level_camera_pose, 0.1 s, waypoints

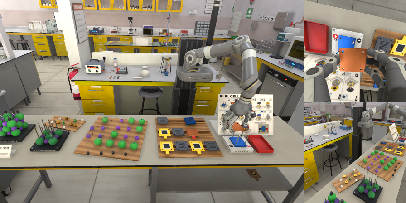R 534 625 828, -2 100 0, -99 -2 -16, 96, tips 0 -56 176, 30 40 178, 0 63 178, -30 40 178. Base. Camera 775, 2 49 87, 100 -3 0
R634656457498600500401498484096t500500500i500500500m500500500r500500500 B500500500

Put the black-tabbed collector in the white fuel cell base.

R641659453499600500400499495081t500523497i500492499m500476499r500492499 B500500499
